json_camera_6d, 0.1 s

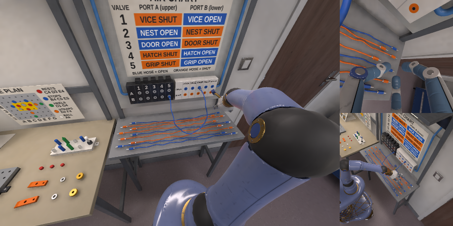R 327 -44 703, 25 8 97, 93 -29 -21, 24, tips 0 -20 147, 17 10 147, -18 10 147. Base. Head -10 41. Camera 617, 0 -75 -66
{"arm": {"position": [0.327, -0.044, 0.703], "rotation": [-0.263, -0.953, 0.148, 0.933, -0.290, -0.214], "gripper": 0.024, "thumb": [0.000, -0.020, 0.147], "index": [0.017, 0.010, 0.147], "middle": [-0.018, 0.010, 0.147]}, "base": [0.000, 0.000, 0.000], "head": [-0.176, 0.717]}

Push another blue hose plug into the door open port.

{"arm": {"position": [0.348, -0.035, 0.742], "rotation": [-0.204, -0.965, 0.162, 0.932, -0.242, -0.269], "gripper": 0.024, "thumb": [0.000, -0.020, 0.146], "index": [0.017, 0.010, 0.147], "middle": [-0.018, 0.010, 0.147]}, "base": [0.000, 0.000, 0.000], "head": [-0.176, 0.717]}
